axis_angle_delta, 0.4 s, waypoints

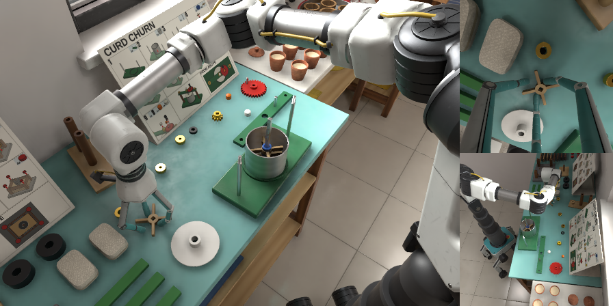R 502 -312 812, 0 0 -100, -77 -64 0, 35, tips 0 -24 200, 21 12 199, -21 12 200. Base. Camera 401 134 1556, -14 -63 -76, -98 22 0

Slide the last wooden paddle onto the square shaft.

position: 0.0 0.0 0.0; gripper: 2.1; thumb: 0.0 0.9 0.0; index: -0.6 -0.3 0.0; middle: 0.6 -0.3 0.0
base: 0.0 0.0 0.0
